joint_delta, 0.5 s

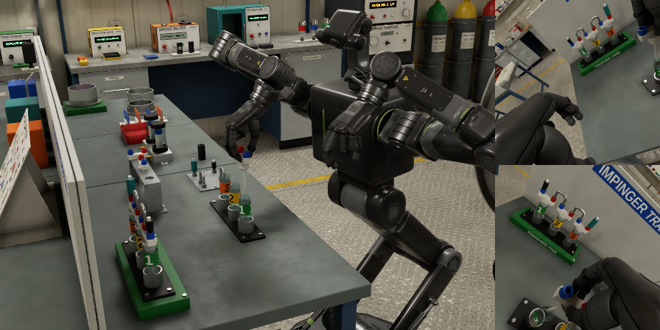R joints 130 10 -96 101 88 -90 99, 436 36 226, 0 0 -100, 98 -18 0, 13, tips 15 34 124, 23 62 125, 7 61 126, -10 43 56, -22 42 51. L joints 134 77 -79 136 100 -99 60, 308 275 256, 0 0 -100, -100 0 0, 56, tips 15 -11 125, 24 -82 125, 7 -82 125, -10 -40 66, -21 -39 60. Torso joints 254. Base. Camera 1111 1178 706, -48 -80 -36, -85 52 -3

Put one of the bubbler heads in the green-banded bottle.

R459496455549451537543488t500520493i498489496m499487494r500500500l501499501 L500500500500500500500501t500500500i500499500m500500500r500500499l500500500 B500500500
